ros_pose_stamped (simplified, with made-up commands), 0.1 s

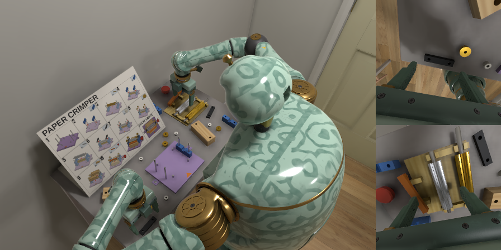R 539 -256 66, -1 0 -100, -100 7 1, 86. L 287 254 56, -20 1 -98, -1 -100 0, 87. Base. Camera -37 448 996, 39 -50 -78, -78 -62 1
right_pose: {position: {x: 0.5393, y: -0.2558, z: 0.0657}, orientation: {x: 0.683, y: -0.730, z: -0.002, w: 0.003}}
right_gripper: {position: 0.0861}
left_pose: {position: {x: 0.2869, y: 0.2544, z: 0.0560}, orientation: {x: -0.995, y: 0.004, z: 0.101, w: 0.003}}
left_gripper: {position: 0.0870}
base: {forward: 0.0000, left: 0.0000, turn_left: 0.000}

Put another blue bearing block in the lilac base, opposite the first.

right_pose: {position: {x: 0.5857, y: -0.2912, z: 0.0611}, orientation: {x: 0.679, y: -0.734, z: -0.001, w: 0.000}}
left_pose: {position: {x: 0.2869, y: 0.2544, z: 0.0560}, orientation: {x: -0.995, y: 0.004, z: 0.102, w: 0.003}}
base: {forward: 0.0001, left: 0.0001, turn_left: 0.000}
